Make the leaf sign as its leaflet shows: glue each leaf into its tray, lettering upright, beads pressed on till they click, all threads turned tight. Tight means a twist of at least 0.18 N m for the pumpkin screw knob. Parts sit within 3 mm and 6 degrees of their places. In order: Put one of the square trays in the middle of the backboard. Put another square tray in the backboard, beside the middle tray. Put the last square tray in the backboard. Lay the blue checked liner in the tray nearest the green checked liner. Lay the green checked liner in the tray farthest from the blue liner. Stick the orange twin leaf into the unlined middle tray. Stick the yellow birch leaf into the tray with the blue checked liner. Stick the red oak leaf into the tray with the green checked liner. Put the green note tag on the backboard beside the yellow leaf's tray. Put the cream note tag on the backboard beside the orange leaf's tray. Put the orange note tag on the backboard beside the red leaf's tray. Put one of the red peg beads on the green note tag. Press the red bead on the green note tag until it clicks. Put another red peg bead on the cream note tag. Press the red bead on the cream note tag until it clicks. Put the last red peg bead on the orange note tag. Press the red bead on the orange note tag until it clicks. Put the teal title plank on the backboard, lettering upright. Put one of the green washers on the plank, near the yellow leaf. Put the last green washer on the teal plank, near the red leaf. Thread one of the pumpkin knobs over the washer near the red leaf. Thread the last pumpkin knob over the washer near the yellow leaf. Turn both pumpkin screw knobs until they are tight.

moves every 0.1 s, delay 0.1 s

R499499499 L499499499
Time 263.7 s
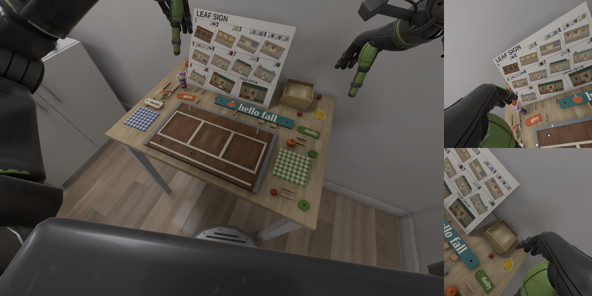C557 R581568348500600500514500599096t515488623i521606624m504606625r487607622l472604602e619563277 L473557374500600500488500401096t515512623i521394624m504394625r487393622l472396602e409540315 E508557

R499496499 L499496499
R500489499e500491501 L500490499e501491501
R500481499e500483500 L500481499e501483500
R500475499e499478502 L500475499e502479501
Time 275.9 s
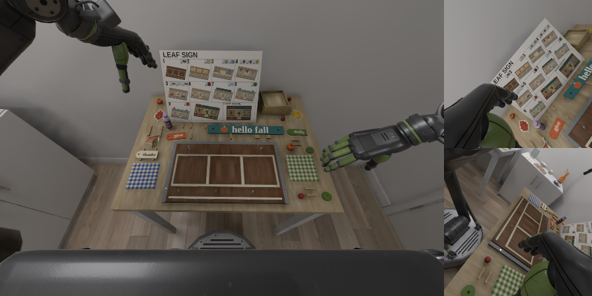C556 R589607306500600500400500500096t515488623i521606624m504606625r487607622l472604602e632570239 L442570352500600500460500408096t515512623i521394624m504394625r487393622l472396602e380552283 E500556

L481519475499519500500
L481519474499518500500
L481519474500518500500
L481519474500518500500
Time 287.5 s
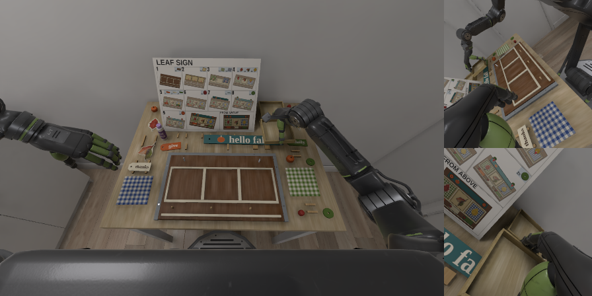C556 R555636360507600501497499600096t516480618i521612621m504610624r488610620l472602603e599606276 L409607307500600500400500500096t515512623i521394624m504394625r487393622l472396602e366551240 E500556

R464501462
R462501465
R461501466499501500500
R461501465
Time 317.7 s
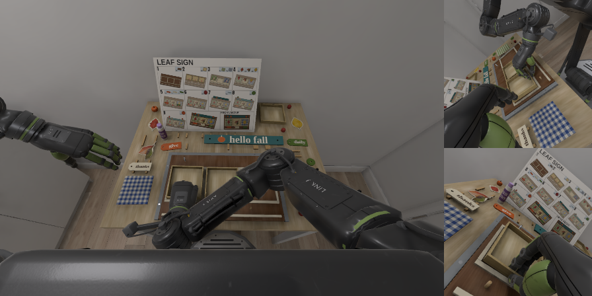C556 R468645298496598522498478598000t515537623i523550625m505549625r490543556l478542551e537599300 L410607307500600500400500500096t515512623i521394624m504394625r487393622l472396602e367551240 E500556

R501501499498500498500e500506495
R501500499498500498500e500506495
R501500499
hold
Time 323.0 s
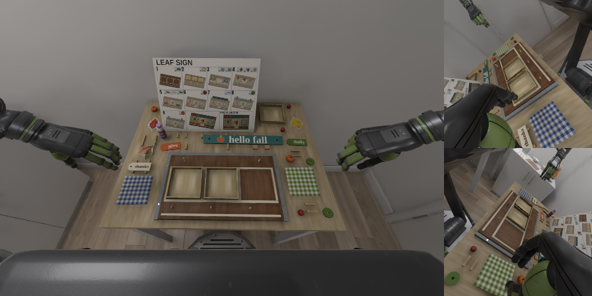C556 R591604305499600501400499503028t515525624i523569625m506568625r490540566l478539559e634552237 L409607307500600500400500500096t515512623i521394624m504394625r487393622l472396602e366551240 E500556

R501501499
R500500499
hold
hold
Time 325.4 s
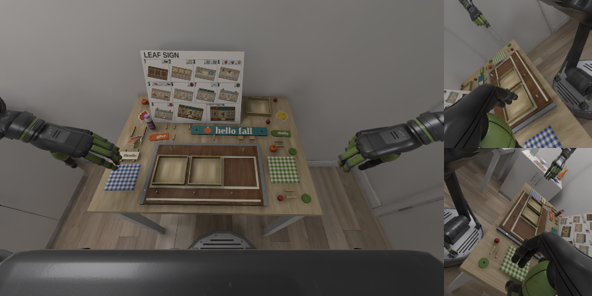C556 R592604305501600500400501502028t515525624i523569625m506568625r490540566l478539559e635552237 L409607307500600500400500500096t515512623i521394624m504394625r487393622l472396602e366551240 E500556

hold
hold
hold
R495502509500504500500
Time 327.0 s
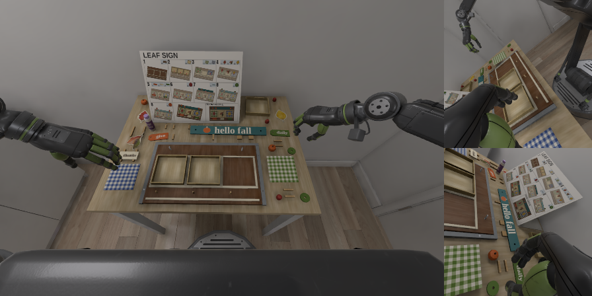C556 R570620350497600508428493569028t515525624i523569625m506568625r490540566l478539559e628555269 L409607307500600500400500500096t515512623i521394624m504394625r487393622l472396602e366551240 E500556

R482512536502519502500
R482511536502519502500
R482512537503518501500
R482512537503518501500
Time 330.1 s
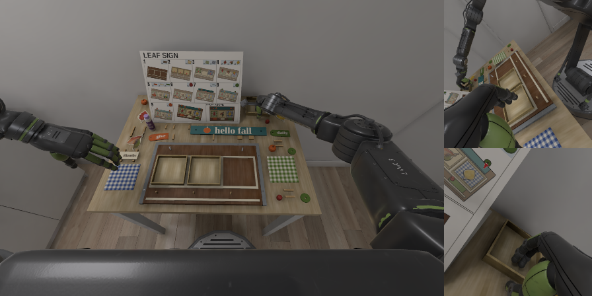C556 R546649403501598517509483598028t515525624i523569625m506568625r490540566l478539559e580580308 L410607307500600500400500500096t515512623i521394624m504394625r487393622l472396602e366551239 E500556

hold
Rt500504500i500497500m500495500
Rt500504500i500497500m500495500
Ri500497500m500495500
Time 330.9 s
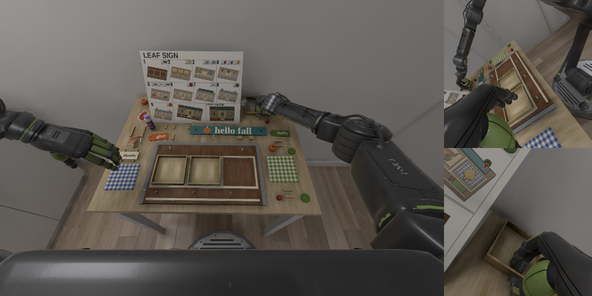C556 R546649403501598517509483598009t515534624i524561625m506555625r490540566l478539559e580580308 L410607307500600500400500500096t515512623i521394624m504394625r487393622l472396602e366551239 E500556

Rt500504500i500496500m500495500
Rt500504500i500496500
Rt500499500i500496500m500500499
Ri500496500m500500499
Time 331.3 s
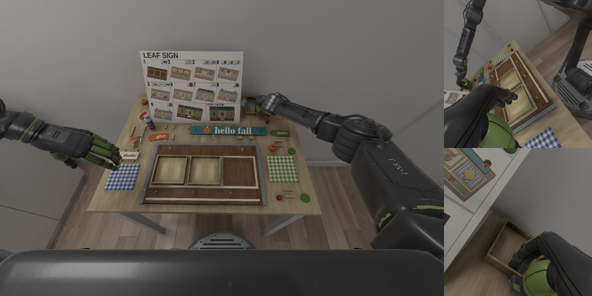C556 R546649403501598517509483598004t515536625i524556625m507553626r490540566l478539559e580580308 L410607307500600500400500500096t515512623i521394624m504394625r487393622l472396602e366551239 E500556

Ri500496500
Ri500496500
Rt500507498i499499499m499497498
Rt501517494i498495497m499492496r500501498l501500498
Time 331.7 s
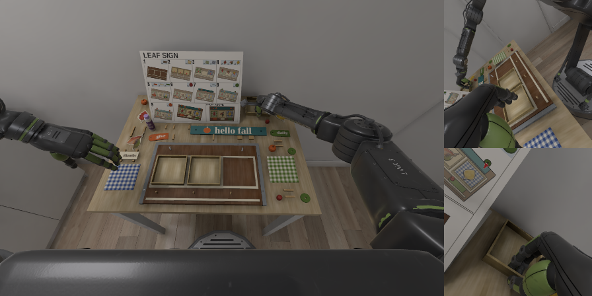C556 R546649403501598517509483598001t515536624i524553625m506553625r490540566l478539559e580580308 L410607307500600500400500500096t515512623i521394624m504394625r487393622l472396602e366551239 E500556

Rt503526489i497490495m499488494r500500497
Rt503526489i497488495m499487493r500500497l501500497
Rr500500497
R500498499r500500497l500500498
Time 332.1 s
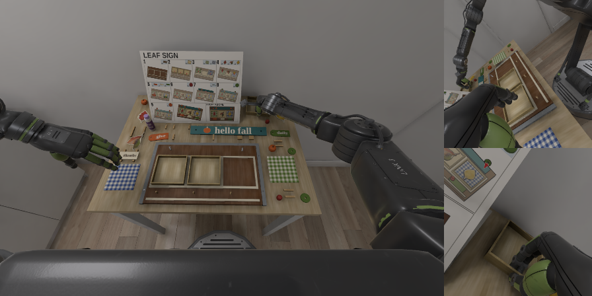C556 R546649403501598517509483598000t515539624i523553625m508552625r490540562l479540556e580580308 L410607307500600500400500500096t515512623i521394624m504394625r487393622l472396602e366551239 E500556

R500494499r500500497l500500498
R501489499r500500497l500500498
R502479499e507487503
R501471497m497487493r500501498l500501498
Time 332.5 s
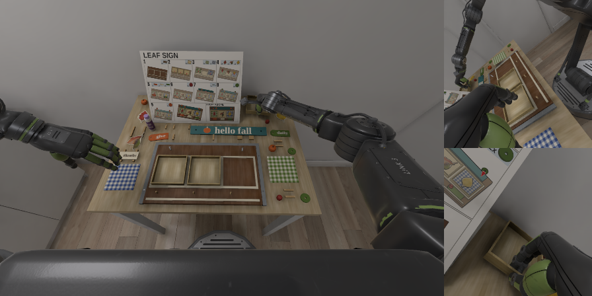C556 R545644403501598517509483598000t515539624i522553625m508552625r490540559l479540554e582577308 L409607307500600500400500500096t515512623i521394624m504394625r487393622l472396602e366551239 E500556

R501468489
R501473478500499500500
R501484464t502524489m496487492r500501499l500501498
R500494453500499500500e531498483
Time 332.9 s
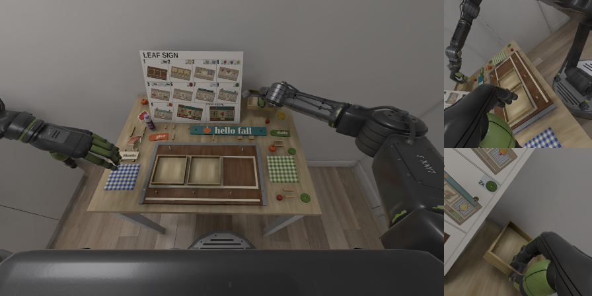C556 R545634394501598518508482598000t516539624i522553625m508552625r490541557l478541552e593572305 L410607307500600500400500500096t515512623i521394624m504394625r487393622l472396602e366550239 E500556

R497499447e528498483
R493500446500499500500r499501499
R488501446499498500500
R485500448
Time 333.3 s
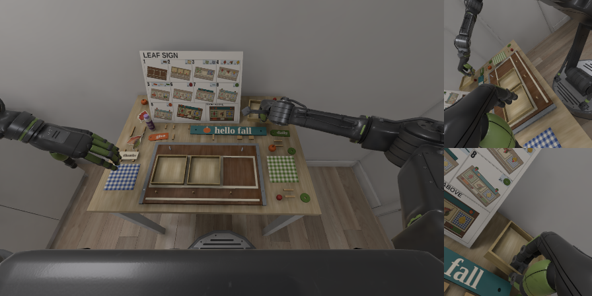C556 R542633371501598518506482598000t516539624i522553625m507552624r490542556l478542551e603573298 L409607307500600500400500500096t515512623i521394624m504394625r487393622l472396602e366551239 E500556

R482500449e506506493
R480500448500499500500e502506496
R480500449e498509498
R480501449499499500500e496512499
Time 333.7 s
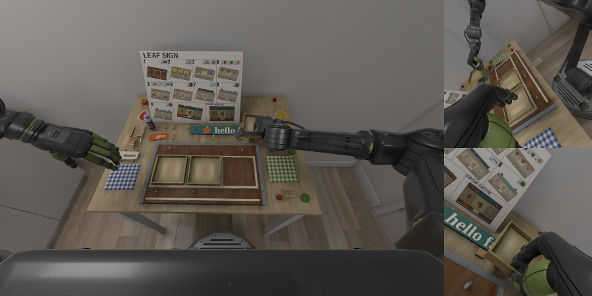C556 R533633349501598519505481598000t516539624i522553625m507552624r490542556l478542551e605576295 L409607307500600500400500500096t515512623i521394624m504394625r487393622l472396602e366551240 E500556

R479500449499498500500e491513502
R479500449e487515504
R479501449e482518505
R480501450500499500500e478521505
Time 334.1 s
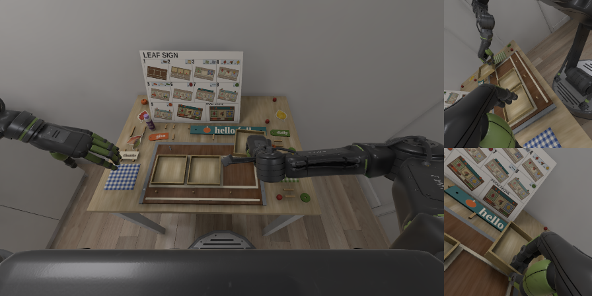C556 R524634327500598518504482598000t516539624i522553625m507552624r490542556l478542551e600583296 L409607307500600500400500500096t515512623i521394624m504394625r487393622l472396602e366551240 E500556

R481502453e475523504
R483504458499499500500t501524490i498489495r500501499e475523503
R489509473e483517500
R496514488e492511497
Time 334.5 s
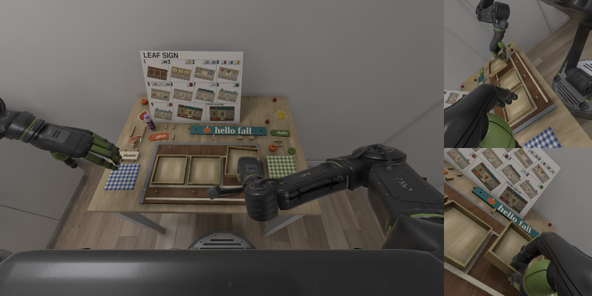C556 R517636311500598518502482598000t515539624i522553625m507552624r490543556l478542551e591592297 L410607307500600500400500500096t515512623i521394624m504394625r487393622l472396602e367551240 E500556

R500510496
hold
hold
hold
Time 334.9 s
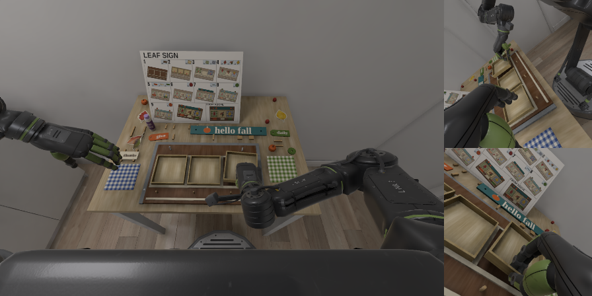C556 R517639310500598517502483598000t515539624i522553625m507552624r490543556l478542551e590593296 L410607307500600500400500500096t515512623i521394624m504394625r487393622l472396602e366551240 E500556

R501500499501496500500
R502503499501493501500
R503505499501493501500
R502507499500495500500
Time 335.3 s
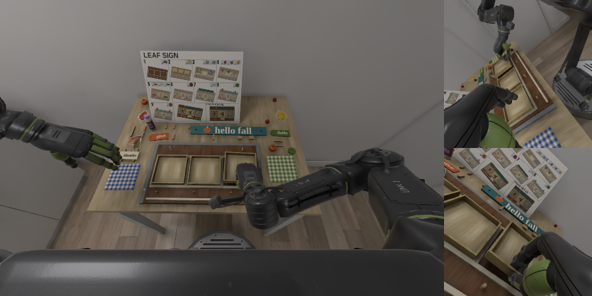C556 R517640310498598518495482598000t515539624i522553625m507552624r490543556l478542551e593592295 L410607307500600500400500500096t515512623i521394624m504394625r487393622l472396602e366551240 E500556

R501508499500497500500t500524489i499489495m498486492
R500508499
R501504499
Ri498490495m501488493
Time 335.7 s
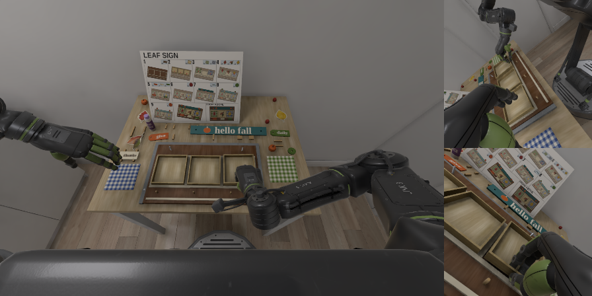C556 R517644310498598518492482598000t514539624i524553625m503552625r490543556l478542551e594592294 L410607307500600500400500500096t515512623i521394624m504394625r487393622l472396602e366551240 E500556

hold
hold
R500499500503501504500
R499500500505502507500
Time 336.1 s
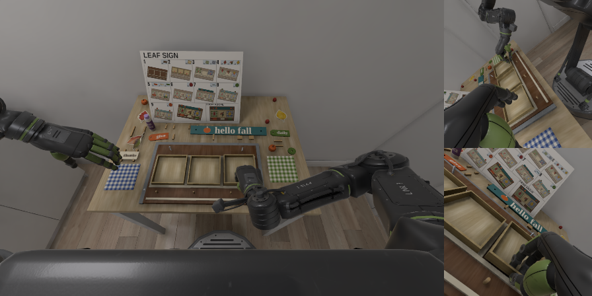C556 R517644310496598520493480598000t514539624i524553625m502552624r490543556l478542551e595593294 L410607307500600500400500500096t515512623i521394624m504394625r487393622l472396602e366551240 E500556

R500502499504502505500e502503497
R501503499
R502502498
R503501496
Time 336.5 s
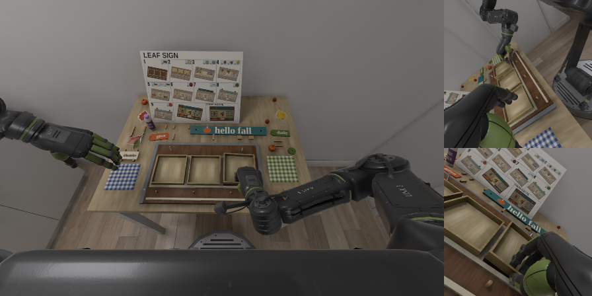C556 R517645310492597523496476597000t514539624i524553625m502552624r490543556l478542551e596594293 L409607307500600500400500500096t515512623i521394624m504394625r487393622l472396602e366551240 E500556

R503500497499500500500
R502500499498500499500
R501500500498500498500
R501501500498500497500
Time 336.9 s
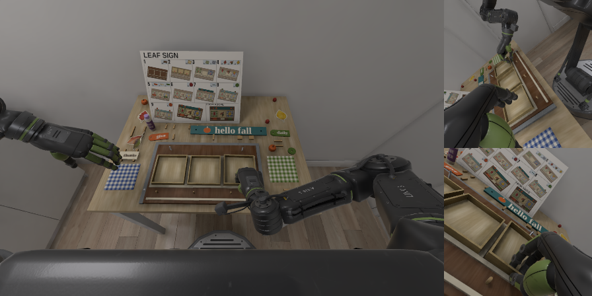C556 R517645309493598521495479598000t514539624i524553625m502552625r490543556l478542551e596593293 L410607307500600500400500500096t515512623i521394624m504394625r487393622l472396602e367551240 E500556

R501502500498500497500
R501502500498500498500
hold
Rt501522490i497488495m503487493
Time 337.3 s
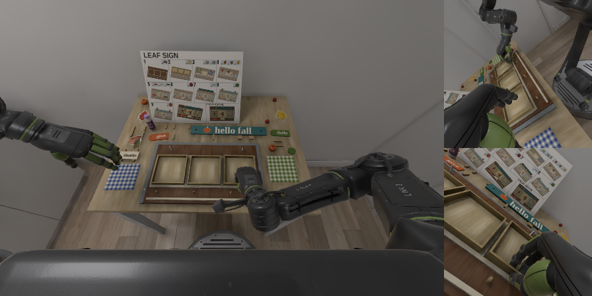C556 R517645310496598518494481598000t514540623i524554625m502552625r490543556l478542551e595593294 L410607307500600500400500500096t515512623i521394624m504394625r487393622l472396602e367551240 E500556

hold
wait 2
R503502500
R503503500
R503504500t500522490m504486492
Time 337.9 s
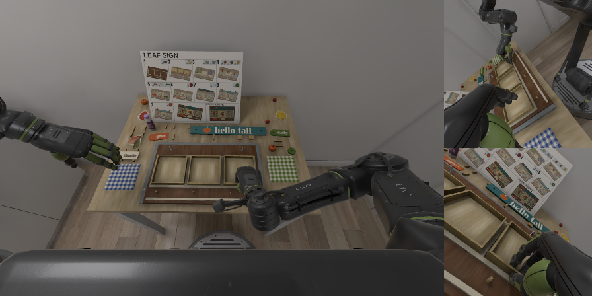C556 R517645310496598518494481598000t514539623i524553625m501552625r490543556l478542551e595593294 L410607307500600500400500500096t515512623i521394624m504394625r487393622l472396602e367551240 E500556

hold
hold
hold
R504503501i497487494
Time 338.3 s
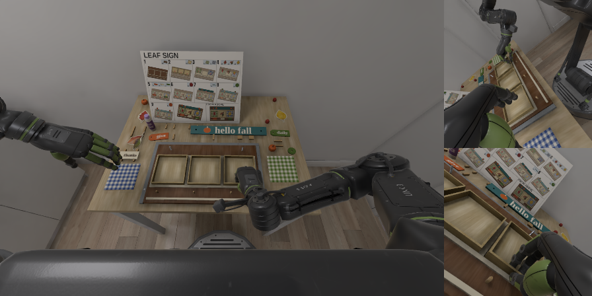C556 R517645310496598518494481598000t514540623i524554625m503552625r490543556l478542551e595593294 L410607307500600500400500500096t515512623i521394624m504394625r487393622l472396602e367551240 E500556

R504504501
R504506500
hold
hold
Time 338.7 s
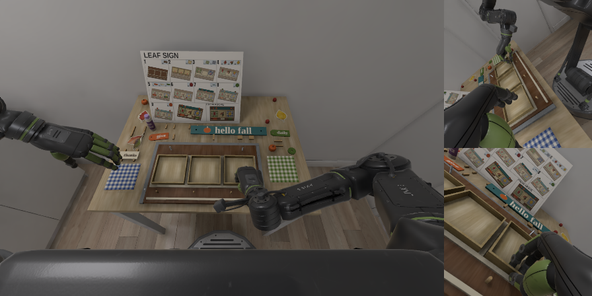C556 R517645310495598518494481598000t515539623i525553625m503552625r490543556l478542551e596593294 L410607307500600500400500500096t515512623i521394624m504394625r487393622l472396602e367551240 E500556

R504505501
R505505501
R505506501
R505507501
R505508501t498522490i495487494m502486491
hold
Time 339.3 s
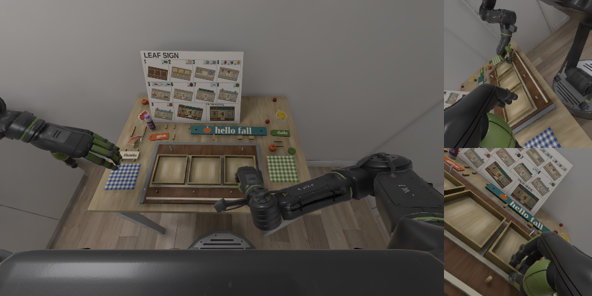C556 R518645310495598518494481598000t515539623i525553625m503552625r490543556l478542551e596593293 L410607307500600500400500500096t515512623i521394624m504394625r487393622l472396602e367551241 E500556

Rt503524489i496488495m502488493
hold
R504507501
R503507501
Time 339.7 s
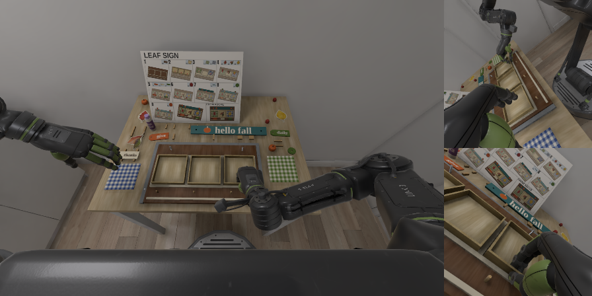C555 R518645310495598518494481598000t517540623i522554625m509552625r490543556l478542551e596593293 L410607307500600500400500500096t515512623i521394624m504394625r487393622l472396602e367551241 E500556

R504507502
R504508502
hold
R504509502
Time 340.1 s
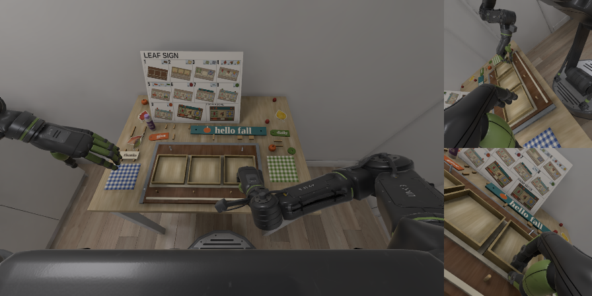C555 R518645310495598518494481598000t517540623i522554625m509552625r490543556l478542551e597593293 L410607307500600500400500500096t515512623i521394624m504394625r487393622l472396602e367551241 E500556

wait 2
Rt500512495i499494497m498493497
Rt500499500i500499500m500499500
Rt500498500i500502500m500502500
Rt500496500i500504500m501504500
Rt499489501i500511500m501513499r500499502l500499501
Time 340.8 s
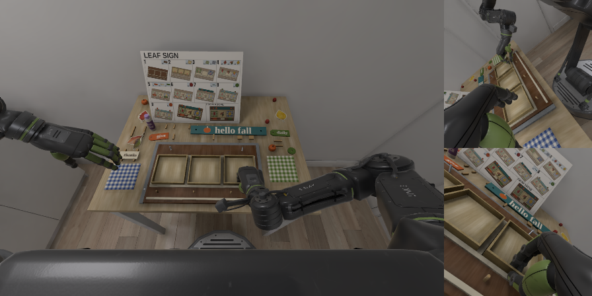C555 R518646310495598518494481598002t518539622i523557625m509555625r490543556l478542551e597593293 L410607307500600500400500500096t515512623i521394624m504394625r487393622l472396602e366551241 E500556

Rt497482502i500514500m500516499r500497503l501498505
Rt496479503i501509500m498511500r500498506l500499504
Rt495478504m499504501r500499504l501498504
Rt494477504m498499501l501499504
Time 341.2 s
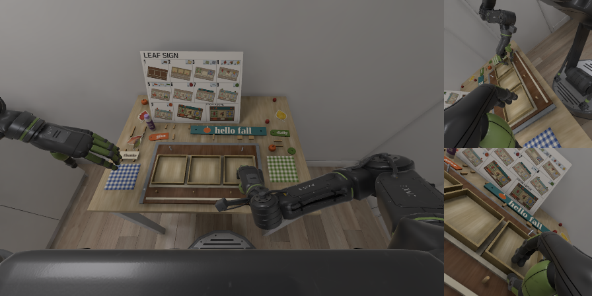C556 R518646311495598519495481598020t518534621i523568625m508570625r490540561l478539555e597593293 L410607307500600500400500500096t515512623i521394624m504394625r487393622l472396602e367551240 E500556

Rt494476503r500500502l501500504
Rt493475503r500500502
Rt493474503r500500502
R503509496499500498500t492473503r500500502l500500501
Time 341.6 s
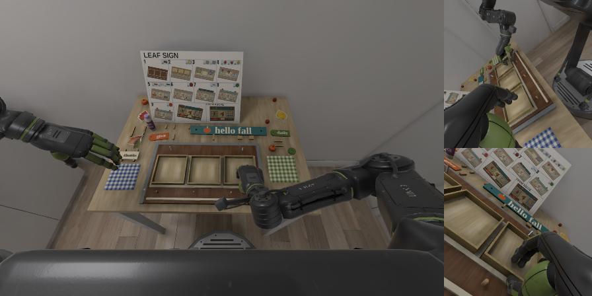C556 R518645311495598519495481598022t518531621i524568625m507568625r490540564l479539559e597593293 L410607307500600500400500500096t515512623i521394624m504394625r487393622l472396602e367551240 E500556

R503509495t492473503r500500502
Rt492473503r500500502
Rt492473503
R504506495t492473503
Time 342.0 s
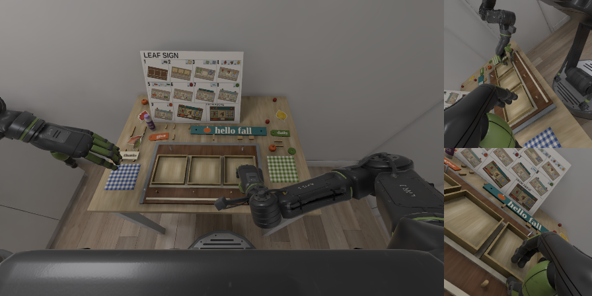C556 R518645311495598519495481598024t516530622i524568625m507568625r490540566l479539560e597593293 L410607307500600500400500500096t515512623i521394624m504394625r487393622l472396602e367551240 E500556

R504501495t492473502e499498502
R502490498t497487501e498496505
R501481498t499497500e498494506
R500477499t504514500e498493506
